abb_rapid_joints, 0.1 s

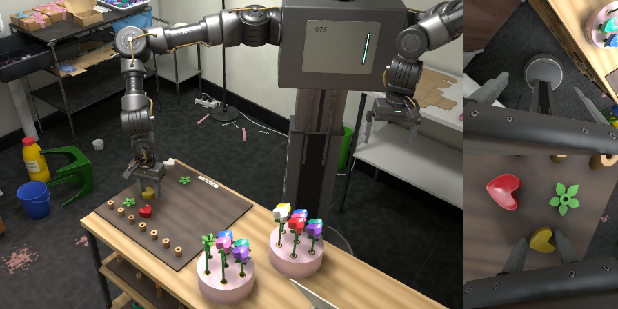R joints 74 79 -120 95 -45 -7 -62, 316 -590 29, -1 0 -100, -23 -97 1, 48. L joints 128 14 -121 136 -51 12 -153, 365 131 321, 0 0 -100, 0 -100 0, 110. Torso joints 889. Camera 1430 -232 1043, -80 -6 -60, -7 100 0
T_ROB_R: MoveAbsJ [74.2,79.1,-120.4,95.3,-44.9,-6.9,-62.1], vmax, fine, tool0;
T_ROB_R: g_MoveTo 48.1;
T_ROB_L: MoveAbsJ [127.9,14.1,-120.5,136.4,-50.7,12.3,-153.4], vmax, fine, tool0;
T_ROB_L: g_MoveTo 110.0;
Set_torso [889.5];

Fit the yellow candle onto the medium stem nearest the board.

T_ROB_R: MoveAbsJ [74.3,79.1,-120.3,95.4,-45.0,-7.0,-62.1], vmax, fine, tool0;
T_ROB_R: g_MoveTo 30.5;
